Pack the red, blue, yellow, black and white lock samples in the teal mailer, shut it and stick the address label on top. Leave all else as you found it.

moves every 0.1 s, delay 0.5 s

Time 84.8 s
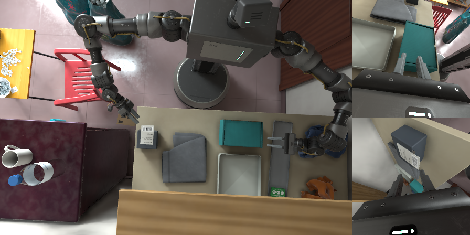C586 R445775267556555438491578562044e400714368 L628772238419558507509500600028e700720295

hold
R506506493
R511512486500499500500
R515516481
R513514481500499500486
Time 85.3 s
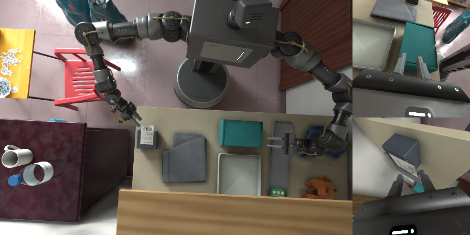C586 R446784263554558439504570571044e400714362 L628772237419558507509500600028e700720295

R509507488
R503500496499500500469
R500493500499500500500
R500491498499500500483
R500494498
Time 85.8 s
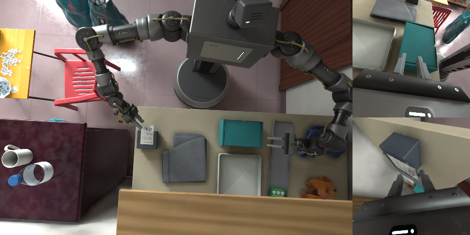C586 R450788259554558440503570571044e401715355 L628772237419558507509500600028e700720295

R500498499
hold
R500499501
R500489499
R500476497
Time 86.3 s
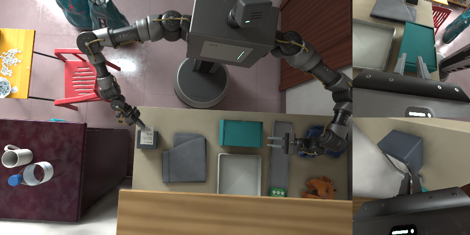C586 R452788257555558440503571571007e401715352 L628771238419558507509500600028e700720295

R500462493
R500456491
R500451488
R499454487e502482496
R500470491
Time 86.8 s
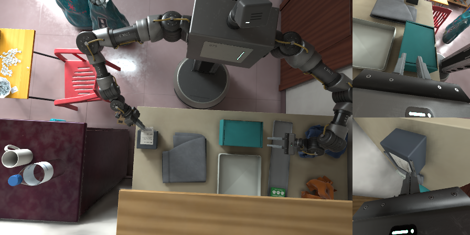C586 R452785256555558440503571571000e401714352 L628772237419558507509500600028e701720295

R500487496
hold
hold
hold
R516499499
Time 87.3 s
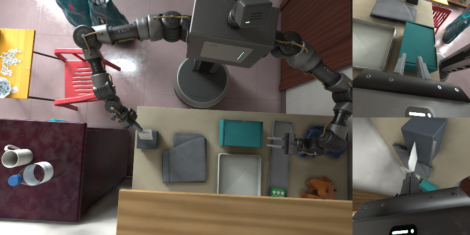C586 R452765251555558440503571571000e401708354 L628772237419558507509500600028e700720295

R533499499
R549498498
R555499498
R560498499e509494469
R560498499500501500500e512492464
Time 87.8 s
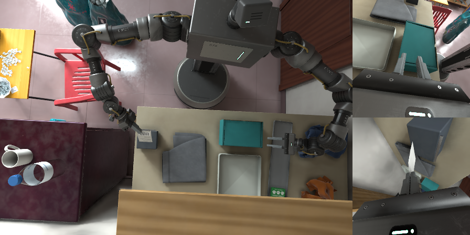C586 R452762250555558440503571571000e401706353 L628772237419558507509500600028e700720295

R560498499e516491459
R560497498
R559498498
R560498499
R560498499e532491450
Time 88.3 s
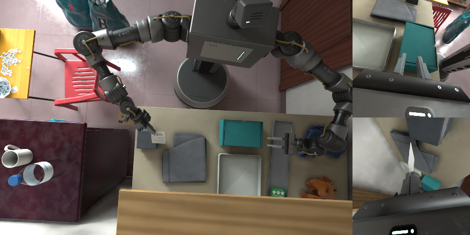C586 R473761249555558440503571571000e404705343 L628772237419558507509500600028e700720295

R560498499e538489449
R559497498
R560498499500501500500
R561498499
R560498499e558486456
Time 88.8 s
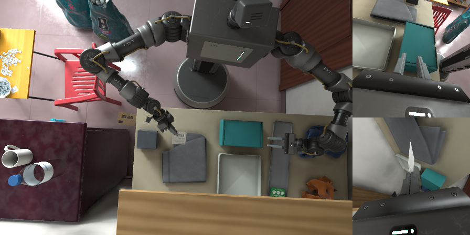C586 R502760248554558439504571571000e413702322 L628772237419558507509500600028e700720295

R560498498e562484461
R559498498e565484466
R560499499
R559499499
R559503499
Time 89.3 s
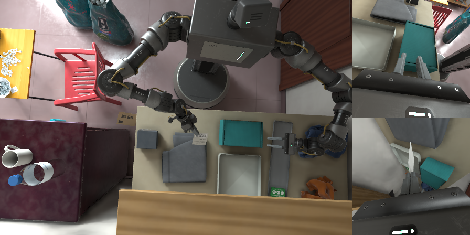C586 R531759248554558439504571571000e434697298 L628772237419558507509500600028e700720295

R560505499500501500500e568499484
R559507499e566500489
R557507499e563503493
R550507499e553507496
R540505499
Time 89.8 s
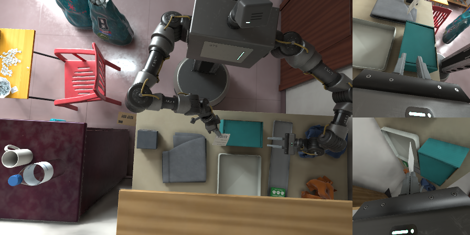C586 R561759247554558439504571571000e465691283 L628772237419558507509500600028e700720295

R523503499
hold
R500500500
hold
hold
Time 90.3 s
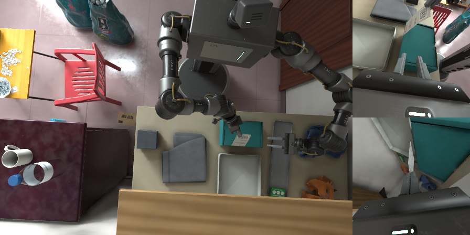C586 R589762246553558438505570571000e495692277 L628772237419558507509500600028e700720295

R500507500
R500515502
R500519508
R500518515
R501518519e509510499
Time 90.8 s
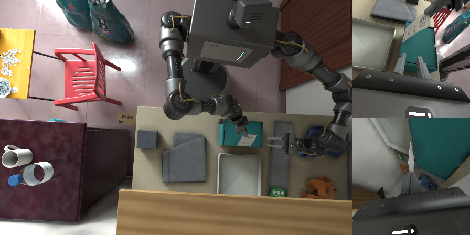C586 R595763246553558438505571571000e501693277 L628772237419558507509500600028e700720295

R501519519 L497500501
R501522515 L485505503
R501524512 L470511506500499500500
R500525508 L455516509
R499523505e504515499 L448519511
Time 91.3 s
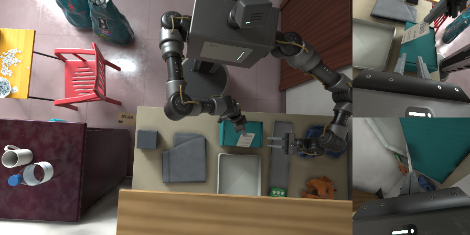C586 R595769249553558438505570571000e502698276 L628772237419558507509500600028e700720295

R499515502e503508499 L447520511500499501500
Re502502499 L451521510
L466520507
L482517503
L494511501
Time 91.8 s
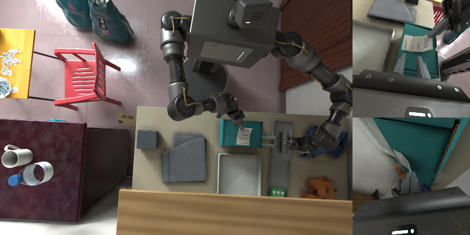C586 R595780256553558438505571571000e505706276 L618775239419558506508500600028e699724294

hold
hold
hold
R500500498501500501516
R500499497501500501524
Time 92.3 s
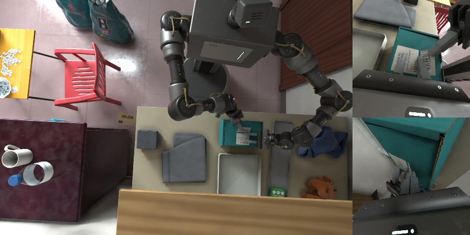C586 R595783256553557438505571570000e506708276 L598785243418557506507500600028e694732289

R500496494
R500495494
R499496495
R499498498
hold
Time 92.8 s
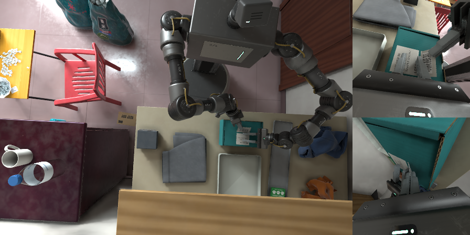C586 R595783256553558438505571570005e506708276 L598785243418556505507501600028e694732289

hold
hold
R494492507
R486484515500500500526 L501501501
R477475520 L501489507
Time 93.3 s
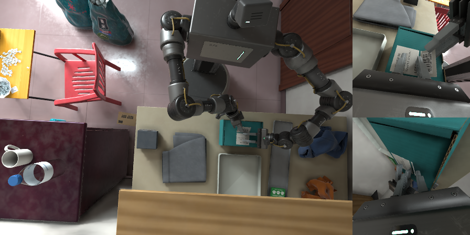C586 R595782254553558438505571571024e505707276 L598785243418556505507501600028e694732289

R471472520e485471502 L501479514
R465467518e480461505 L502485523
R462465517 L502503528
R465469514 L502517522
R472475510 L501517509
R483486505500500500500 L500512501
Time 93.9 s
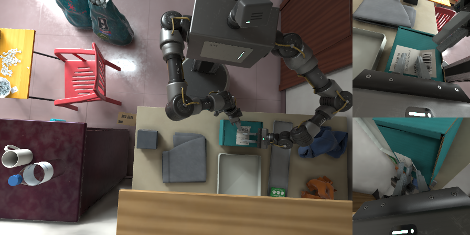C586 R592778258553558438505571571026e502703276 L598785243418557505507501600028e694732290

R493494501 L501503499500500500532
L507487500
L516472499
L532464497
L546467497
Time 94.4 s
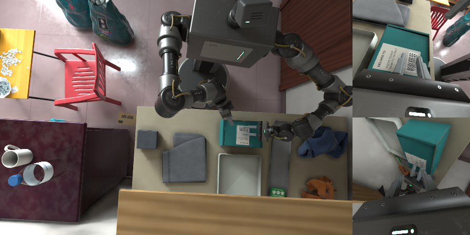C586 R574762266553558438505571571050e492686279 L599785253418557505507500600028e698732295

L555471496
L555474497
L549477496
L539482497
L523489498
